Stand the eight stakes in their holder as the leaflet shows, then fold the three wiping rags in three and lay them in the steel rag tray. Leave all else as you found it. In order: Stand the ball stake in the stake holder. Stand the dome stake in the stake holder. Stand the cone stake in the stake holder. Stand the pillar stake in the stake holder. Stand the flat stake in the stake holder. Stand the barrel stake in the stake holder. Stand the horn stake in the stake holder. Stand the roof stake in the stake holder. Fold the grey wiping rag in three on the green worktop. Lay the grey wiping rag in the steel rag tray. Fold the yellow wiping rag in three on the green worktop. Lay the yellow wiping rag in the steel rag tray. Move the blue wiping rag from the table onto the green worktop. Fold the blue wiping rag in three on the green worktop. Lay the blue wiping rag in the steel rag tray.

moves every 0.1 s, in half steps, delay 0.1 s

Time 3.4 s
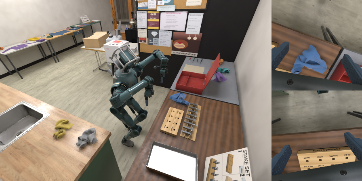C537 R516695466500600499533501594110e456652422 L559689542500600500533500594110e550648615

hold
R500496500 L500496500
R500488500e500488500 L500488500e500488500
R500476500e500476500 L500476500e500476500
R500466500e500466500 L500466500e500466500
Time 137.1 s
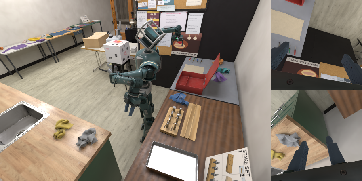C537 R477656393469592477559500419038e451629464 L613636646515591538407500537110e557606679

R457500502500528500500e498508500
R457500502500528500500e498508500
R457500502500528498500
R461500501500526500500
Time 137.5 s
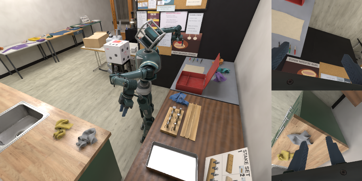C537 R467656393465592485540500408038e451631463 L613635646515591538407500537110e557606679

R464500503500524500500
R471500501500520500500
R476500502500516500500
R484498500500512500500
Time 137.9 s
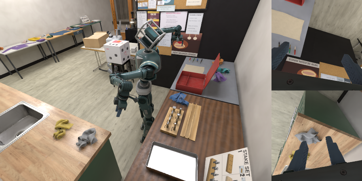C537 R459656394463593491522500402038e451631464 L613635646515591538407500537110e557606679

R490498500500508500500
R496500499
hold
R500500500
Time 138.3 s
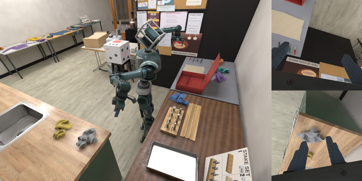C537 R458655394463593493519500402038e451630464 L613635646515591538407500537110e557606679

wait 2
R506502499502498500500
R517506494503492497500
R534514488507482496500
R553522483511470495500
R573526478513460493500
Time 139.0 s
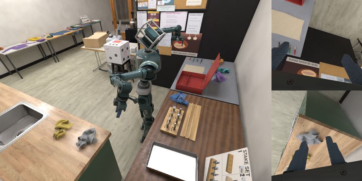C537 R462657392465593493525502403038e452631462 L613635646515591538407500537110e557606679

R591532478516452490500
R610536479519444487500
R628538485521434487500
R643540494523426486500
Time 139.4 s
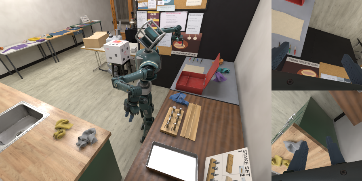C537 R485665388476597494564512424038e460634450 L613635646515591538407500537110e557606679

R656540505525418484500
R667540519526412481500
R673536534526408481500
R677530550524404480500e577518444
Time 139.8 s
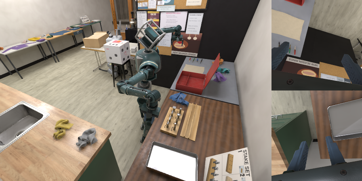C537 R516673390487599501595513472038e469637440 L613635646515591538407500537110e557606679

R674526565522400480500e588518446
R669520578518398481500e591512453
R662514592514400482500e599508457
R652508601510402483500e605506464
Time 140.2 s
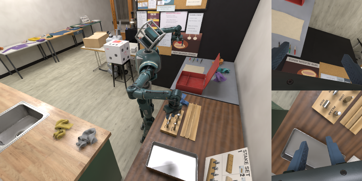C537 R554679405496599512588498547038e489640429 L613635646515591538407500537110e557607679

R642502608506402484500e607502474
R627500615503404485500
R614498620501406485500
R598494624499410486500e605490501 Le500500500
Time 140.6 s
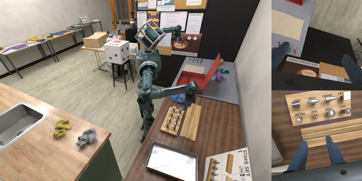C537 R585680430496599515531487594038e513640423 L613635646515591538407500537110e557606679

R584492626497412486500e599480509
R569490623497414486500e596482516
R554494621498418490500e590482521
R541494618496424491500e585480527
